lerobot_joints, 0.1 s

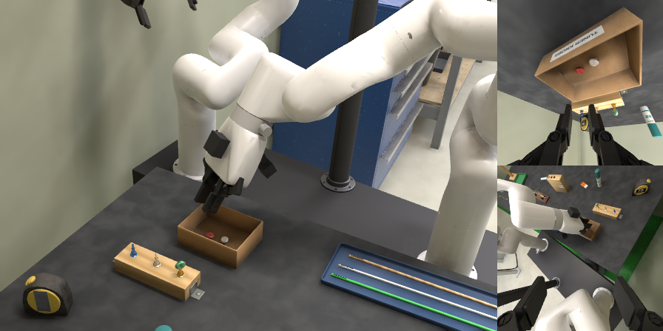R joints -19 -61 -8 128 35 109 -39, 226 -268 369, 25 59 -77, 54 -75 -39, 89. L joints 71 -8 -16 137 -35 28 -124, 367 -65 104, 44 -23 -87, 45 89 0, 23. Camera 1057 433 740, -71 -43 -55, -54 84 4
{"right_j1.pos": -18.7, "right_j2.pos": -61.4, "right_j3.pos": -8.1, "right_j4.pos": 128.0, "right_j5.pos": 34.7, "right_j6.pos": 108.9, "right_j7.pos": -38.9, "right_grip.pos": 100, "left_j1.pos": 70.9, "left_j2.pos": -7.6, "left_j3.pos": -15.9, "left_j4.pos": 136.7, "left_j5.pos": -34.9, "left_j6.pos": 27.8, "left_j7.pos": -124.2, "left_grip.pos": 26}

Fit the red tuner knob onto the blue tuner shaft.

{"right_j1.pos": -18.7, "right_j2.pos": -61.3, "right_j3.pos": -8.1, "right_j4.pos": 128.0, "right_j5.pos": 34.7, "right_j6.pos": 108.9, "right_j7.pos": -38.9, "right_grip.pos": 100, "left_j1.pos": 70.7, "left_j2.pos": -6.9, "left_j3.pos": -15.8, "left_j4.pos": 136.9, "left_j5.pos": -35.6, "left_j6.pos": 27.3, "left_j7.pos": -122.9, "left_grip.pos": 26}
